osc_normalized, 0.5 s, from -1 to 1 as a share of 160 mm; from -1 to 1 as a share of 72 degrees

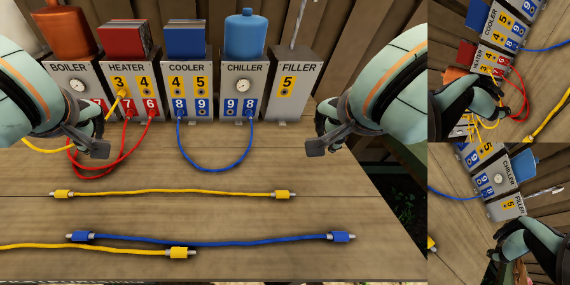R 490 -211 153, 5 -34 -94, 100 1 5, 22, tips 13 22 104, 18 57 106, 4 57 105. L 488 228 150, 5 34 -94, -100 -1 -6, 22, tips 13 -22 105, 18 -57 105, 3 -57 105. Base. Head 0 27. Camera 251 0 390, 70 0 -71, 0 -100 0

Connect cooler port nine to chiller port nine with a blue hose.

[0.011, -0.001, -0.006, 0.000, 0.000, 0.000, 0.45, 0.000, 0.000, 0.000, 0.000, 0.000, 0.000, 0.000, 0.000, 0.000, 0.011, 0.001, -0.006, 0.000, 0.000, 0.000, 0.45, 0.000, 0.000, 0.000, 0.000, 0.000, 0.000, 0.000, 0.000, 0.000, -0.213, 0.000, 0.000, 0.000, 0.000]
